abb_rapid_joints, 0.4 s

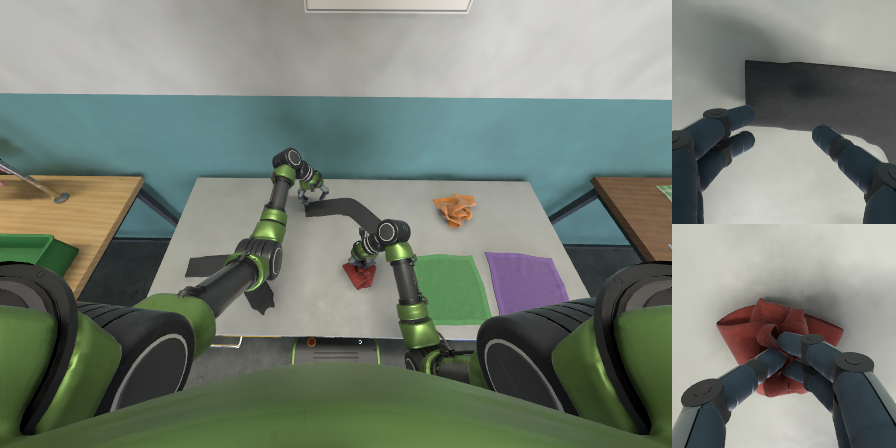R joints -10 -9 115 41 -102 101, 386 -94 863, 0 0 -100, 17 -99 0, 0, tips 0 -7 144, 12 4 147, -12 4 147. L joints -6 32 65 38 -86 105, 663 93 883, 0 0 -100, 15 -99 0, 45, tips 0 32 145, 12 -31 147, -12 -31 147. Torso joints 662. Base. Head 0 60. Camera 101 0 1651, 50 0 -87, 0 -100 0
T_ROB_R: MoveAbsJ [-10.2,-8.7,114.9,41.0,-101.8,100.8], vmax, fine, tool0;
T_ROB_R: g_MoveTo 0.0;
T_ROB_R: Set_thumb [0.0,-7.4,144.3];
T_ROB_R: Set_index [11.5,3.8,147.0];
T_ROB_R: Set_middle [-11.5,4.2,146.9];
T_ROB_L: MoveAbsJ [-5.9,31.6,65.3,38.4,-86.1,105.3], vmax, fine, tool0;
T_ROB_L: g_MoveTo 45.3;
T_ROB_L: Set_thumb [0.0,31.6,145.3];
T_ROB_L: Set_index [11.5,-30.9,146.6];
T_ROB_L: Set_middle [-11.5,-30.9,146.7];
Set_torso [662.0];
Set_base [0.0,0.0,0.0];
Set_head [0.0,60.0];

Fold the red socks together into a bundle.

T_ROB_R: MoveAbsJ [-12.2,-8.7,114.1,40.6,-99.9,101.7], vmax, fine, tool0;
T_ROB_R: g_MoveTo 49.7;
T_ROB_R: Set_thumb [0.0,-34.1,145.2];
T_ROB_R: Set_index [11.5,33.0,146.1];
T_ROB_R: Set_middle [-11.5,33.2,146.3];
T_ROB_L: g_MoveTo 45.0;
T_ROB_L: Set_thumb [0.0,31.8,145.2];
T_ROB_L: Set_index [11.5,-30.6,146.6];
T_ROB_L: Set_middle [-11.5,-30.8,146.7];
Set_base [0.0,0.1,0.0];
